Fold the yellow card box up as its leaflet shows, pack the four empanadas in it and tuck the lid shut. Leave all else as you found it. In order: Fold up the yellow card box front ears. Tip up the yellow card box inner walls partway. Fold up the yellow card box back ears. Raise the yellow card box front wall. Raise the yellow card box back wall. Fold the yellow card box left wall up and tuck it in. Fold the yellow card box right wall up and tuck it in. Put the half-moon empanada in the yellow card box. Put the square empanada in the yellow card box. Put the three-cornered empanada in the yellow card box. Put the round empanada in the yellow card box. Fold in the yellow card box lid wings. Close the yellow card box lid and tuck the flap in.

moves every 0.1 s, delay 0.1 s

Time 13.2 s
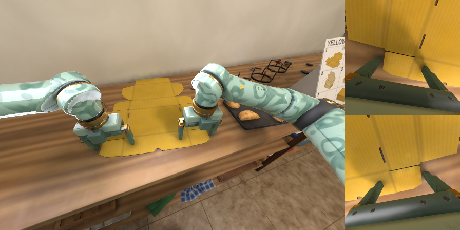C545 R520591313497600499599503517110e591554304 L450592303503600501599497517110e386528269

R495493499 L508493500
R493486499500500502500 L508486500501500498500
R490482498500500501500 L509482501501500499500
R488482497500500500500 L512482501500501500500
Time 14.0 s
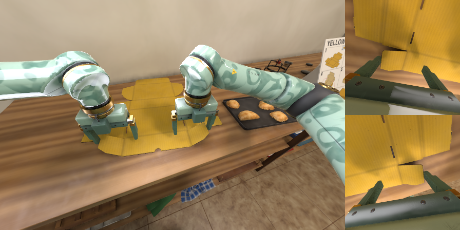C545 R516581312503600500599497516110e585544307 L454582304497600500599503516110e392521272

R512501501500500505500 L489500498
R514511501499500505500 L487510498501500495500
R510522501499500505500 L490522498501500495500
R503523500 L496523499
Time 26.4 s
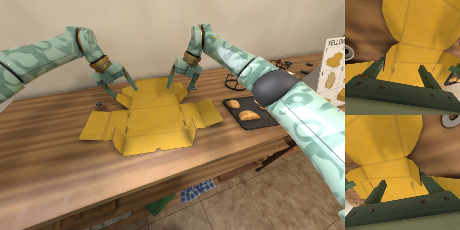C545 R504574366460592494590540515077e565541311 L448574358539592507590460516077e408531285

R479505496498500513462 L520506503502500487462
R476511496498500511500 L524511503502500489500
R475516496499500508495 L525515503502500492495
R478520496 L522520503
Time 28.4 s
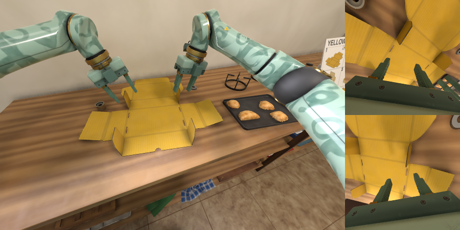C545 R511567349475597496577522560070e581536308 L457567338527596506575475561078e398523277

R507498458507461495510 L524501457487459500515
R503499460506461496500e511495496 L526503460488459500500
R502500461506461496510e508496497 L529508463489463500508
R502501460506462496500 L535514468491469499500
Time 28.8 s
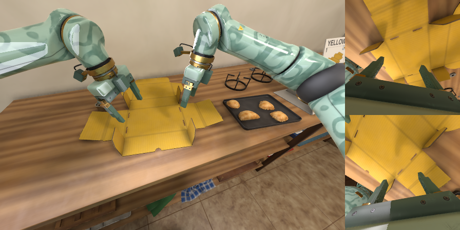C545 R514567332484599496531509595091e587533306 L467568320523597505524489597104e396524276

R503504460505467496504 L540520472493475499506
R503509459504475497500 L544524476494479499500
R503510466502484498500 L536521483496485499500
R502505482 L518510491498493499500
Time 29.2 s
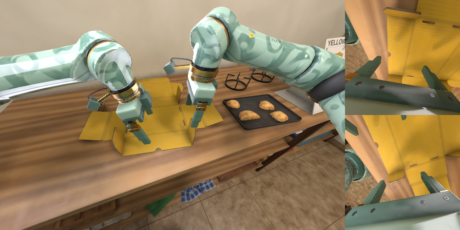C545 R515570314491600499488500599095e590533305 L485577309523597504487499599110e406530283

R500501495499498500500 L504502497499498499500
R499499499
hold
L501507500
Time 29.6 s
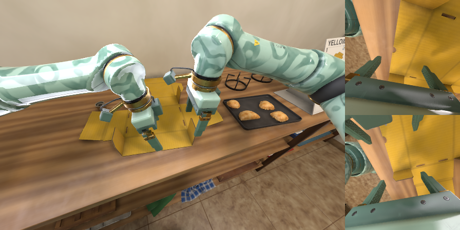C546 R516570312491600498484500599095e591533305 L488579308523597504483500599110e406531284

R501499499500499500500 L502524501
R502508500 L502532501
R501525501 L501525500
R500532501 L500516499
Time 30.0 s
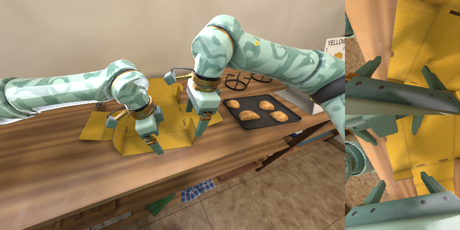C546 R516573312491600498483500599095e591536305 L488589308524597504483500599110e407538284

R500525501 L500510500
R500513503 L500508500
R499504509
R498497513
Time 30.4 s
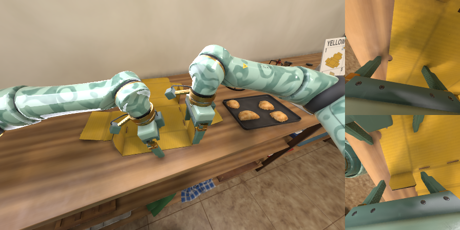C545 R516583314491600498483500599095e592540305 L488591309523597506483498599109e406539285

R497490514
R496485515 L499507499497500499500
R495485519
R494486523
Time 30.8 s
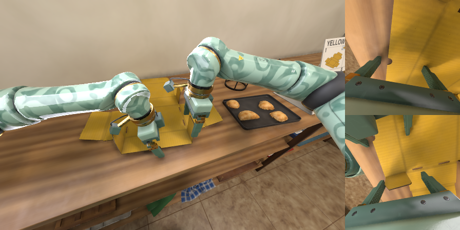C545 R514578320492600497483501599097e588536306 L488591309524597507483497598110e406539285

R494490526
R494495528
R495499530
R496504529
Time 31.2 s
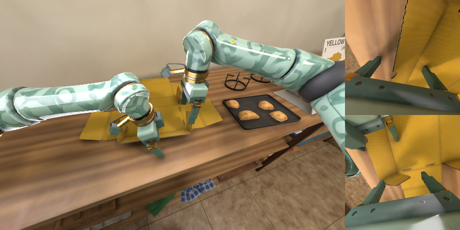C545 R512573329492600496483502598097e583532308 L488592309524597507483497599110e406539285

R496508526
R497511523
R497511521
R498510516 L500504500
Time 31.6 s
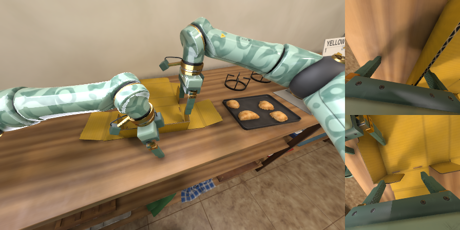C545 R510574339492600496483503599095e578531309 L488592309524597507483497599110e406539285

L500499499
L499495504497500500471
R500504500 L497494514
L497496519
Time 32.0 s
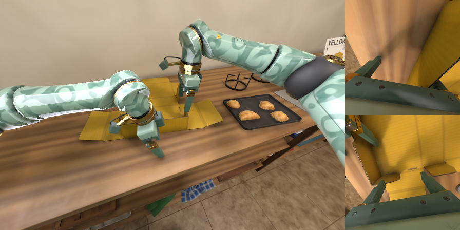C545 R510575342491600497483502599095e578531309 L488590310524597505483499599093e407538284

L497498519
L497499516500500500470
L498500512
L499501507500500500474
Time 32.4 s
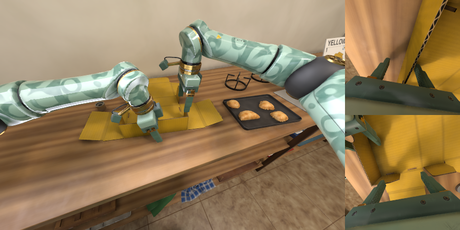C545 R510575342491600497483501599095e578531309 L486590318524597504483500599050e408538285

L500502504
L500505502500500500495
L500508500
R499498505501499500503 L500509501
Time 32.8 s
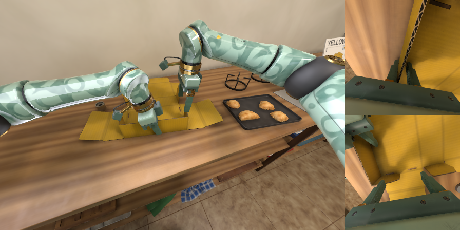C545 R510575342491600497483501599095e578531309 L486591320524597504484500599021e408539286

R498486516501499499500 L500508501
R496479528502500497506
R494483537502500495500
R494494543501500495507
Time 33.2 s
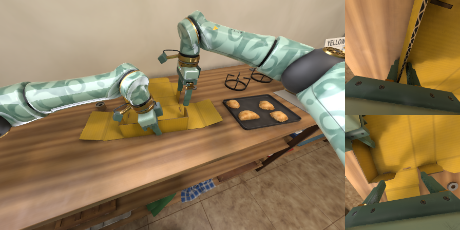C545 R509569351495600498482501598100e567524310 L486591320524597505484499599021e408539286

R494505544501500496500
R495509534
R498507517502500499500
hold
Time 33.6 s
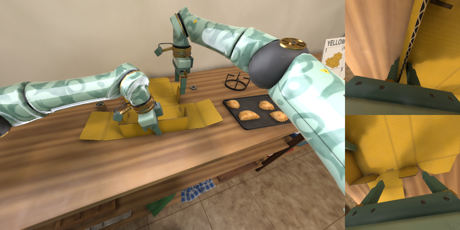C545 R506570366499600498482501598102e550525309 L486591320524597505483499599021e409539286

hold
hold
hold
hold
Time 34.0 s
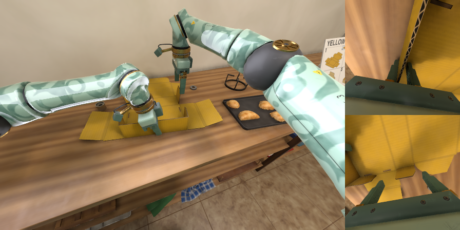C545 R506570366500600500482500598102e550525309 L486591320524597505483499599021e408539286

R499501502
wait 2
R500501501
hold
R500503501
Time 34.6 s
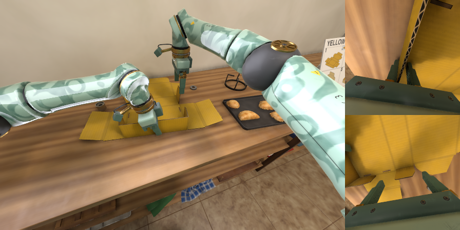C545 R506570367500600500482500598102e549525309 L486591320524597505483499599021e408539286

R501517501
R502533502499501499500
R502530502497501499500
R501518499496500499500
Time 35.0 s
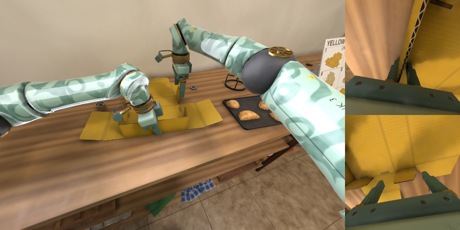C545 R507580367501600499483501599102e549530310 L486591320524597505484499599021e408539286

R501506494495500499500
R502498490495500499500
R502491488496500500500
R502488487
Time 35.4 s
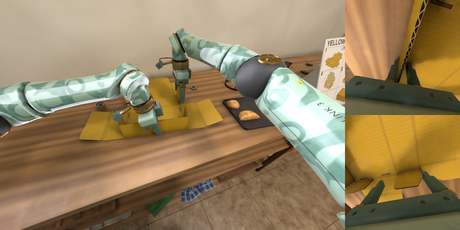C545 R508581364502600492483508598103e550530310 L486591320524597505484499599021e408539286

R501486483e522495502
R502486479
R502490475
R503493472
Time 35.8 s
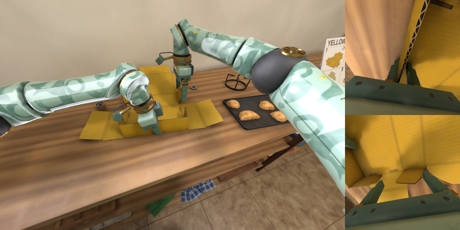C545 R508574357501600493483507598104e561527310 L486591319524597505484499599021e408538285

R504498472
R504503472 L500508501
R504508473498500500500
R504512476500500500500
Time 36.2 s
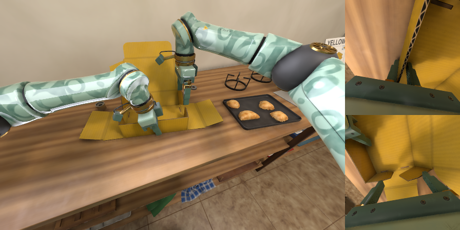C545 R510571346501600495483505598103e571527310 L486591320524597505484499599021e408539286

R503514482501500500500
R502514489502500500500
R501511494
R500509498497500500489
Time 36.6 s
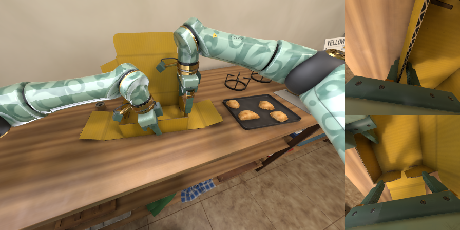C545 R511574340500600502483498599101e577529309 L486591320524597505484499599021e408539286

R499508499
R498507502499500500487 L500505501499499500512
R496507503 L497487499
R496506504 L492466500499500500500
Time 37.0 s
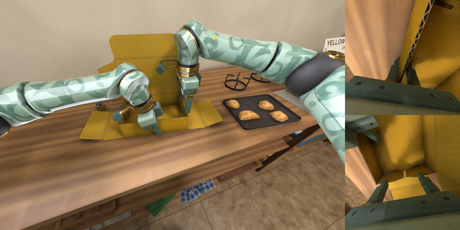C545 R511574339500600500483500599078e576529309 L486591319524597505483499599033e408537286

L488452499500503500500
R499507501 L482454500502505500494
L472465502505512500500
L462478504507521500492
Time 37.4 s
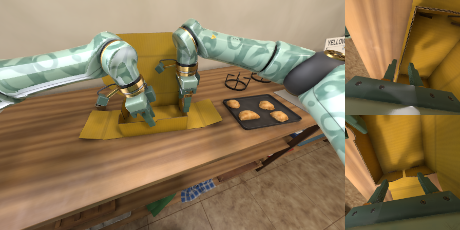C545 R510574340500600500483499599078e575529309 L479571319524597506489497599027e401527281

L454488505510528500500
L449494506512532501491
L448497506513533501500
L447497506513534501497
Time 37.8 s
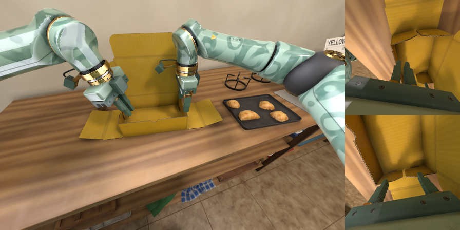C545 R510574340500600500484499599078e576529309 L459566321527596510532481593010e387526269

L447499506513534501500
L448501507513532501495
L450509509512528502500e482503475
L453517511511524502500e487505481
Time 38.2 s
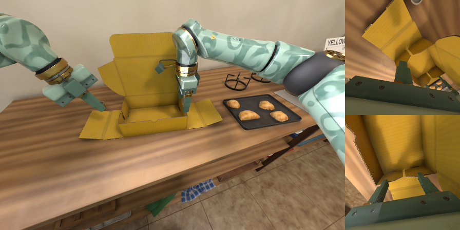C545 R510574340500600501483499599078e576529309 L435566323532594515571466561000e376528256

L455523513510522502500e489513485
L456528513510519503500e492515490
L457530514510518503500e494513492
L460528513509517502500
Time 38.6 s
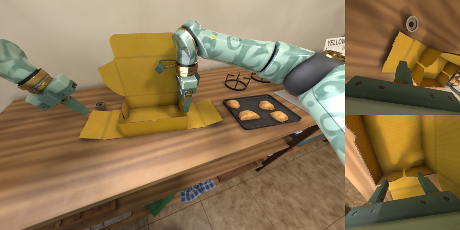C545 R510574340500600500483499599078e576529309 L415577328534592518588462530000e372533251

L474519509506510502500
L491507503
hold
L501500501500500500500
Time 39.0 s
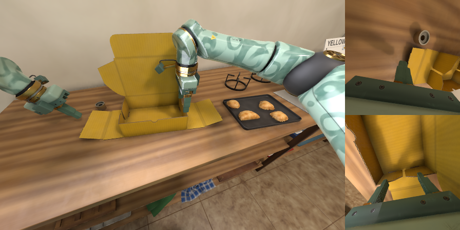C545 R510574340500600501483499599078e576529309 L406584331534592520591462516000e372535250

hold
hold
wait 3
L501500501
hold
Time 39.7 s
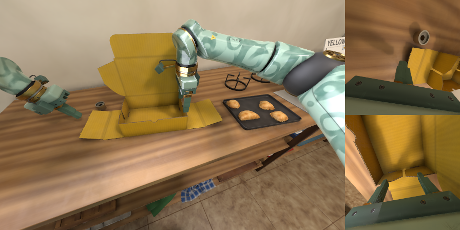C545 R510574340500600501483499599078e576529309 L406584331535592520591462516000e372536250

hold
hold
R500506501499500499505 L504514504
L509526506
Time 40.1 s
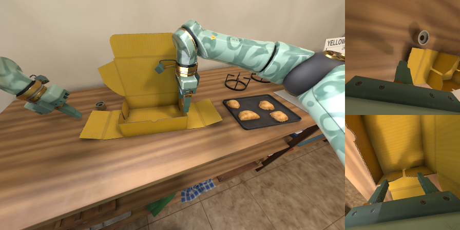C545 R510574340500600500483500599080e575529309 L407586332534592520591462516000e372537251

L512520506
L514505504501500499510
L519483503505499494506
L525466503509497487515
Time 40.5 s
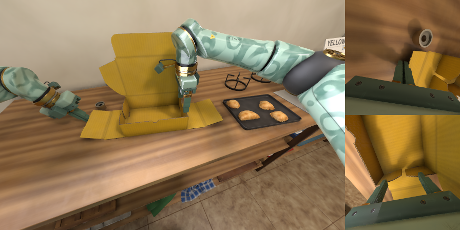C545 R510574340500600500484500599083e575529309 L413588334538590523590458515001e373538252

L524469503511495484500
L521481504512495483525
L522491504511494485500
L527495504510493487519
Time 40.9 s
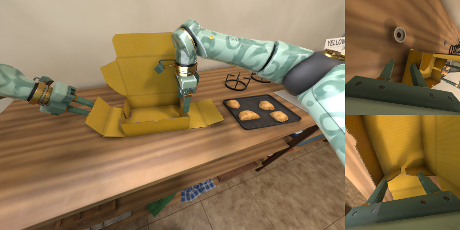C545 R510574340500600500483500599083e575529309 L423578335554573541576437513042e370542245

L534494505509494491500
L538492505506495496506
L544492506e508495519
L547494507501500500500
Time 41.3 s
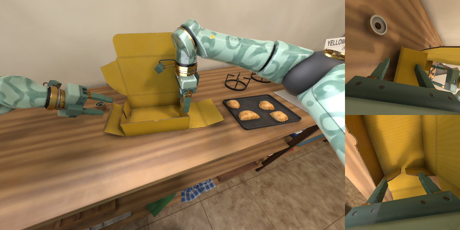C545 R510574340500600500483500599083e575529309 L439575338556564552570429512068e371543248

L540496507500500503500
L529499505499500507500
L522505503497501514500
L517512502496501521500
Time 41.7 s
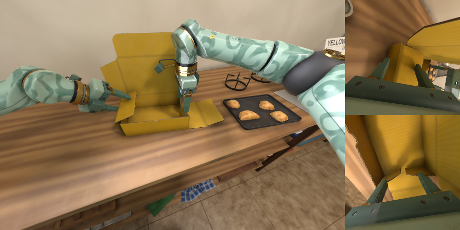C545 R510574340500600500483500599083e575529309 L453574340549571551577438513068e377539259

L511516502496500525500
L504516501496500526492
L498514500495500527500
L495513500495500529483e533470524
